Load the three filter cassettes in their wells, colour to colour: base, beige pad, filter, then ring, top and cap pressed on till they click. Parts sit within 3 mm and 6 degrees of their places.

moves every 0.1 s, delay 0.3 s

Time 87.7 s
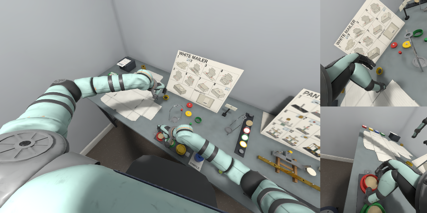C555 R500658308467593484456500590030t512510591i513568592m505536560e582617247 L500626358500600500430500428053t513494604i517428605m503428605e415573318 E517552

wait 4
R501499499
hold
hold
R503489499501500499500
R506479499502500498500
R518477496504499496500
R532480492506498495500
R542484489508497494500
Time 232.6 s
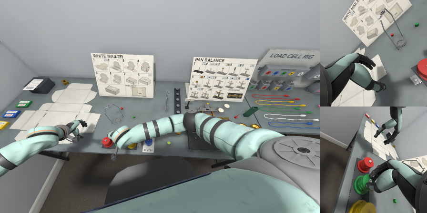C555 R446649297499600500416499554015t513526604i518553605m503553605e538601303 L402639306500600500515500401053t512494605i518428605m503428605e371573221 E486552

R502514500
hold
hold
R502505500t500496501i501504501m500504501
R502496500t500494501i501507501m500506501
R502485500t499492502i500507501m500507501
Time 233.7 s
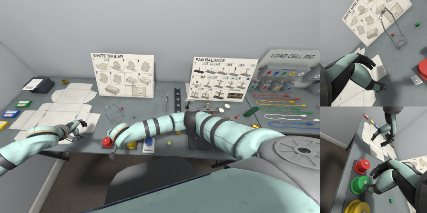C555 R447642297500600500416500554028t512519605i518560606m503560606e539600303 L402639306501600500515500401053t512494605i518428605m503428605e371573220 E486552

R524464530
R529471535
R532478537
R533484539
R534489540
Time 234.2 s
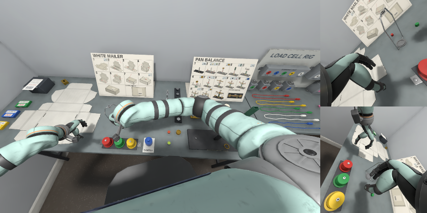C555 R456621309500600500416500554025t513521604i518558606m503559605e546590313 L402639306500600500515500401053t512494605i518428605m503428605e371573220 E486552

R534493540
R535496541
R535497541
R537498539
R539499537
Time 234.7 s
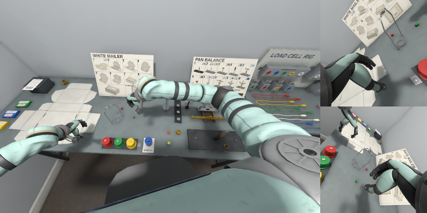C555 R474614331500600500416500554025t513521604i518558606m503559605e565583318 L402639306500600500515500401053t512494605i518428605m503428605e371573220 E486552

R541499535
R543499532
R545499529
R547499526
R549499523
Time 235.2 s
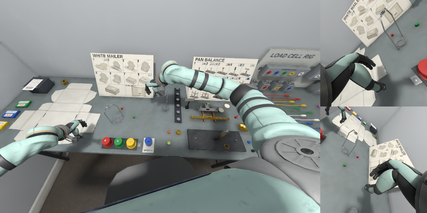C555 R495614352500600500416500554025t513521604i518558606m503559605e583578316 L402639306500600500515500401053t512494605i518428605m503428605e371573220 E486552

R550499519
R551499515
R553499512
R554499508
R553499505
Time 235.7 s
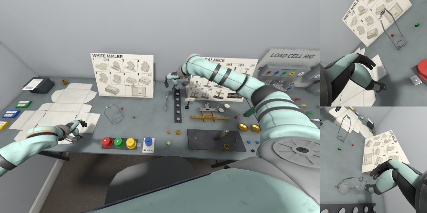C555 R521614365500600500416500554025t513521604i518558606m503559605e598573310 L402639306500600500515500401053t512494605i518428605m503428605e371573220 E486552

R553500504
R554502503
R553505501
R552509501
R551514501
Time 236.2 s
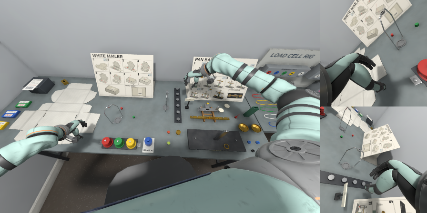C555 R551614370500600500416500554025t513521604i518558606m503559605e612568300 L402639306500600500515500401053t512494605i518428605m503428605e371573220 E486552

R549520501
R544527501
R539533501
R532539501
R525544500
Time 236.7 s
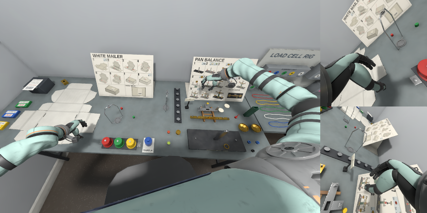C555 R579623371499600500416499554025t513521604i518558606m503559605e619568292 L402639306500600500515500401053t512494605i518428605m503428605e370573220 E486552

R516543500
R508539499
R503529499
R501519499
R500509499
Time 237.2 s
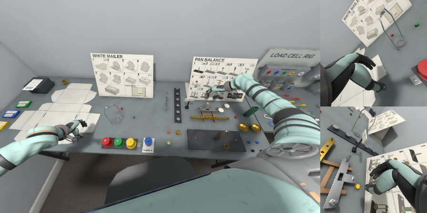C555 R593646371499600500416499554025t513521604i518558606m503559605e614580291 L402639306500600500515500401053t512494605i518428605m503428605e370573220 E486552

R499502499
hold
hold
hold
hold
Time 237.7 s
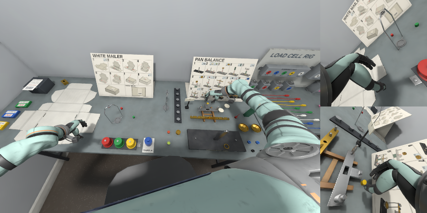C555 R594654371500600500416500554025t513521604i518558606m503559605e609586293 L402639306500600500515500401053t512494605i518428605m503428605e370573220 E486552

hold
R499498499
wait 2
R499504498
R499510497
R500513498
R500512499
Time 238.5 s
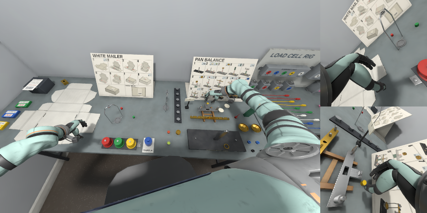C555 R593654371500600500416500554025t513521604i518558606m503559605e609586293 L402639306500600500515500401053t512494605i518428605m503428605e370573220 E486552

R499508499
R499505499
hold
hold
Rt500502500i500496500m500497500
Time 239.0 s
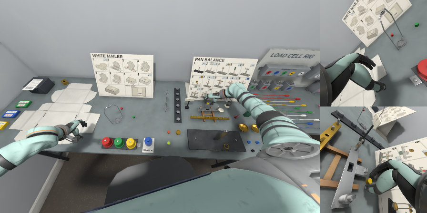C555 R593660371500600500416500554025t513521604i518558606m503559605e606589294 L402639306500600500515500401053t512494605i518428605m503428605e370573220 E486552

Rt500504500i500494500m500495500
Ri500494500m500495500
Rt500504500i500494500m500495500
Rt500504500i500494500m500495500
Ri500493500m500495500
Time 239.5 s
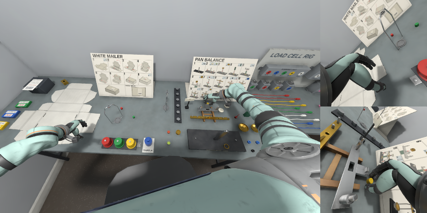C555 R593661371500600500416500554021t513522604i518555606m503556605e605589294 L402639306500600500515500401053t512494605i518428605m503428605e370573220 E486552

Rt500504500i500493499m500495500
Rt500499500i500498499m500495500
Ri500500499m500495500
Rt501504499i500496499m500499499
Rt501509498i499494499
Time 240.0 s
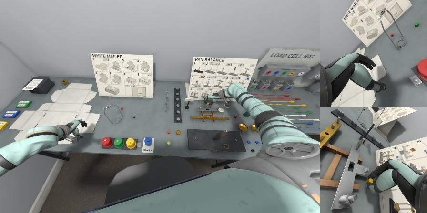C555 R593661371500600500416500554010t512526605i518548606m503549605e605589294 L402639306500600500515500401053t512494605i518428605m503428605e370573220 E486552

Rt500508498
hold
Ri500495498m500498499
hold
hold
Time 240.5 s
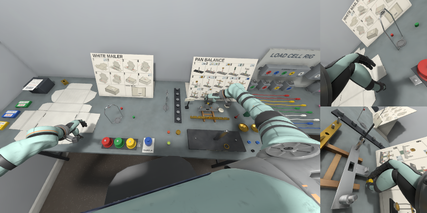C555 R593661371500600500416500554009t512526604i518547606m503548605e605589294 L402639306500600500515500401053t512494605i518428605m503428605e370573220 E486552

R500490499t501506499
R500479498
R499467497500499500500
R496459496
R487458488500498500500t502507498i499494498
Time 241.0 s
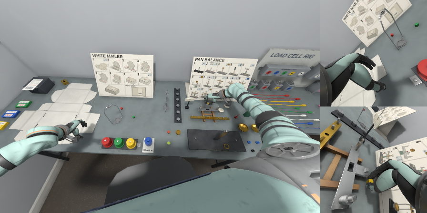C555 R593659371500600500416500554008t512526604i518546606m503548605e606589294 L402639306500600500515500401053t512494605i518428605m503428605e370573220 E486552

R476461480500497501500t502508498
R467470473500496501500
R461478469500496501500t501507498
R459485467499497501500e512483489
R458489466499497501500
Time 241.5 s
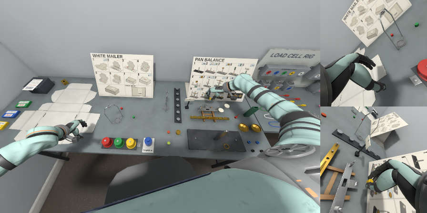C555 R587640366501600500414500551008t512526605i518546606m503548605e618578287 L402639306500600500515500401053t512494605i518428605m503428605e370573220 E486552

R458493466500496501500
R458495466500496501500
R458497466499497501500
R458498466499497501500
R458499467500496501500
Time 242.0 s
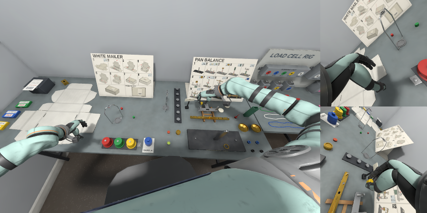C555 R565633349501600501411500546008t512526604i518546606m503548605e625570281 L402639306500600500515500401053t512494605i518428605m503428605e371573220 E486552

R458500467500496500500
R458501466500497500500
R458503466500497501500
R458505466500497501500e480534504
R460507467499496500500e477537503
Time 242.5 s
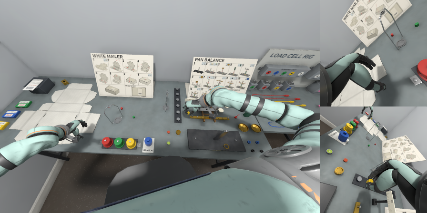C555 R542632331501600500408500540008t512526604i518546606m503548605e623574283 L402639306500600500515500401053t512494605i518428605m503428605e371573220 E486552

R465511471499497500500e476534501
R471514477500497501500
R481515484
R491515491500499500500
R497509496
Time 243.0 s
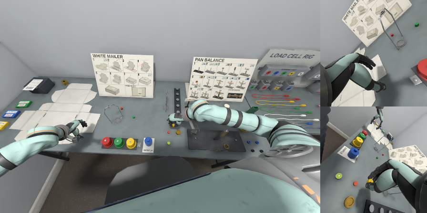C555 R520637313500600500406501534008t512526604i518546606m503548605e612592285 L402639306500600500515500401053t512494605i518428605m503428605e371573220 E486552

hold
hold
hold
hold
hold
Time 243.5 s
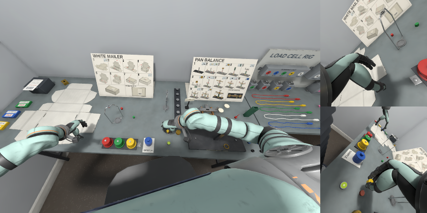C555 R514643309500600500405500532008t512526604i518546606m503548605e607599283 L402639306500600500515500401053t512494605i518428605m503428605e371573221 E486552

R502499500
hold
R501499499
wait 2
B500501500
B503508500
B508522500
B512536500
